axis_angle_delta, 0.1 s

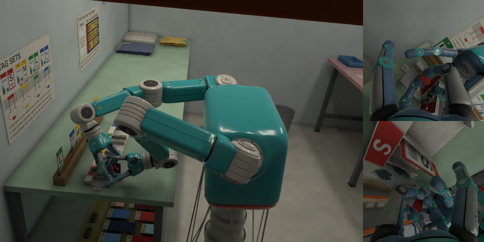R 457 62 68, -52 18 -84, -85 -2 52, 0, tips 0 -5 111, 76 0 121, 0 5 109, -76 0 122. L 466 92 70, 95 17 -27, 25 11 96, 2, tips 0 8 111, 76 0 122, 0 -8 111, -75 0 122. Base. Camera 224 1045 788, 0 -89 -46, -100 -4 8

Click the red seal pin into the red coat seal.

right position: -0.1 0.3 0.0; rotation: 0.83 0.05 0.56 0.2; gripper: 0.0; thumb: 0.0 1.6 -1.6; index: 0.1 0.0 0.0; middle: 0.0 -2.2 -2.2; ring: 0.0 0.0 0.0
left position: 0.0 -0.4 0.1; rotation: -0.34 -0.16 -0.93 0.2; gripper: 0.0; thumb: 0.0 -1.5 -1.4; index: 0.0 0.0 -0.1; middle: 0.0 2.4 -2.4; ring: 0.0 0.0 0.0
base: 0.0 0.0 0.0
